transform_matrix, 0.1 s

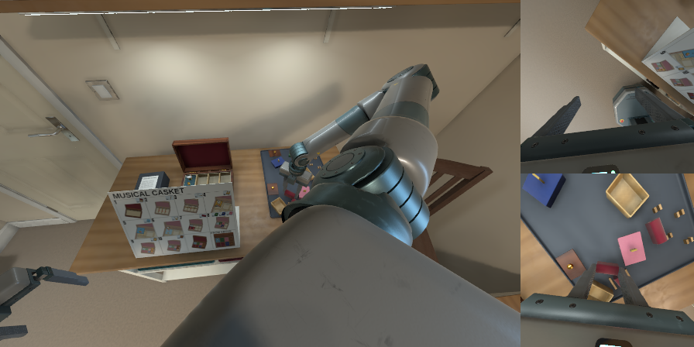R 275 -496 51, 0 0 -100, -99 -13 0, 52. L 530 288 190, 0 0 -100, 0 -100 0, 128. Base. Head -50 52. Camera 103 -61 769, 39 -47 -79, -77 -64 0
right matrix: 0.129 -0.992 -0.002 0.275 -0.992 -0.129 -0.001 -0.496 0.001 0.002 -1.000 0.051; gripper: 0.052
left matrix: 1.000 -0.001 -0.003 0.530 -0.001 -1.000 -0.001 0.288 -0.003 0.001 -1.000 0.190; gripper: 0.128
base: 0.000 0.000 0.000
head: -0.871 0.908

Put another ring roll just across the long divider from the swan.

right matrix: 0.178 -0.984 -0.003 0.293 -0.984 -0.178 0.000 -0.490 0.000 0.003 -1.000 0.084; gripper: 0.040
left matrix: 1.000 -0.001 -0.001 0.529 -0.001 -1.000 -0.002 0.288 -0.001 0.002 -1.000 0.190
